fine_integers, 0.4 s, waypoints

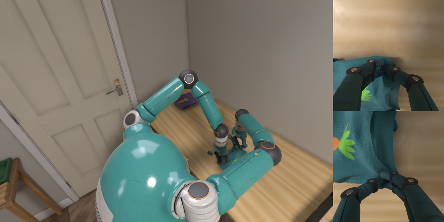R 574 9 809, 0 0 -100, 3 100 0, 0, tips 0 -17 143, 12 -8 142, -12 -4 144. L 418 -1 805, 4 0 -100, 8 100 1, 0, tips 0 -1 143, 12 -14 146, -12 -17 145. Base. Camera -89 -435 1654, 36 72 -59, 84 -52 -12
57371,851,80943,506,31375,6,0,0,-1711,14287,1152,-849,14170,-1151,-439,14383,41818,-93,80535,1289,30964,65,0,0,-78,14283,1152,-1376,14588,-1151,-1721,14483,0,0,0

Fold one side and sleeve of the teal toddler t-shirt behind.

57157,318,84149,509,31382,2,0,0,565,13167,1152,-2069,13376,-1152,-2119,13279,41542,-573,84228,1006,31016,-14,0,0,-2378,12651,1152,844,13612,-1151,106,13751,-3,8,3
